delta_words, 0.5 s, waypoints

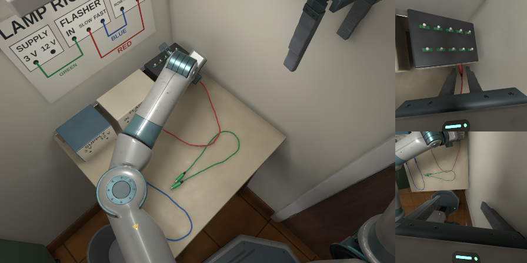R 227 374 362, 0 100 0, 83 0 56, 127. L -10 765 601, 11 83 55, 61 -50 62, 30. Base. Camera 813, 1 90 44, 100 -1 0

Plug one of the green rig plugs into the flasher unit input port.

R right 1 tipaway 0 open 1 L left 9 up 47 near 58 tipnear 2 ccw 6 tipleft 2 B500500500
